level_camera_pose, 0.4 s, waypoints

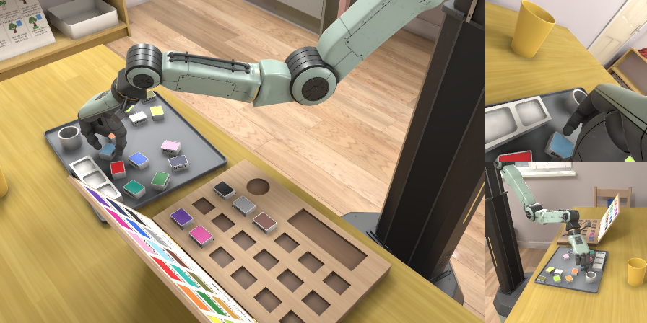R -313 713 810, 0 100 0, -94 0 35, 22, tips 19 28 148, 20 85 150, 8 52 89, -13 48 80. Base. Camera 1607, 0 68 73, 100 0 0
R422678453500600500406500535022t500500500i500500500m500500500r500500500 B500500500

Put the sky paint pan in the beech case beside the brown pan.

R422678453500600500406500535011t500505500i500492500
